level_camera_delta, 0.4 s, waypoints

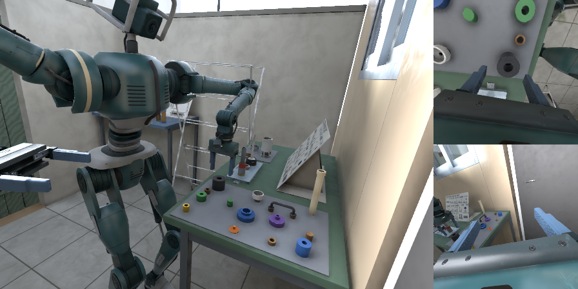R -270 194 379, 100 4 -1, -1 0 -100, 110. L 44 373 812, -1 100 -1, -85 0 53, 74. Base. Camera 458, 2 31 95, 100 -7 0

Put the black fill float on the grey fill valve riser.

R500500500 L498507501500500500500 B500500500
